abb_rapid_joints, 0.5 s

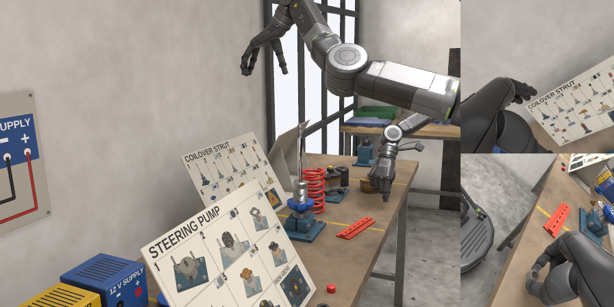R joints 64 76 -95 113 109 -42 -69, 311 -270 40, 0 0 -100, 8 100 0, 4, tips 15 33 124, 16 60 125, 6 44 64, -10 41 57, -22 41 51. L joints 105 3 -50 51 46 -101 35, 614 47 501, 0 0 -100, -100 0 0, 96, tips 15 12 123, 21 -106 124, 4 -106 125, -13 -107 122, -28 -104 102. Torso joints 320. Base. Camera 78 1254 567, 47 -85 -23, -88 -48 -5
T_ROB_R: MoveAbsJ [64.0,76.3,-94.9,112.7,108.9,-42.4,-68.6], vmax, fine, tool0;
T_ROB_R: g_MoveTo 3.8;
T_ROB_R: Set_thumb [15.1,33.3,124.2];
T_ROB_R: Set_index [15.6,60.0,125.1];
T_ROB_R: Set_middle [6.4,44.3,63.7];
T_ROB_R: Set_ring [-9.6,40.8,56.8];
T_ROB_R: Set_little [-21.6,41.3,51.3];
T_ROB_L: MoveAbsJ [104.7,2.7,-49.8,50.8,46.5,-101.3,35.0], vmax, fine, tool0;
T_ROB_L: g_MoveTo 96.0;
T_ROB_L: Set_thumb [15.1,12.0,123.1];
T_ROB_L: Set_index [21.1,-105.7,124.2];
T_ROB_L: Set_middle [4.0,-106.2,125.3];
T_ROB_L: Set_ring [-12.5,-106.9,121.5];
T_ROB_L: Set_little [-28.1,-104.4,102.2];
Set_torso [319.6];
Set_base [0.0,0.0,0.0];

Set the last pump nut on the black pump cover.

T_ROB_R: MoveAbsJ [71.7,69.0,-86.4,90.9,120.2,-63.7,-79.3], vmax, fine, tool0;
T_ROB_R: g_MoveTo 0.0;
T_ROB_R: Set_thumb [16.2,48.0,119.3];
T_ROB_R: Set_index [17.7,46.3,120.2];
T_ROB_R: Set_middle [6.3,44.7,63.1];
T_ROB_R: Set_ring [-10.1,42.6,55.7];
T_ROB_R: Set_little [-21.1,41.0,51.5];
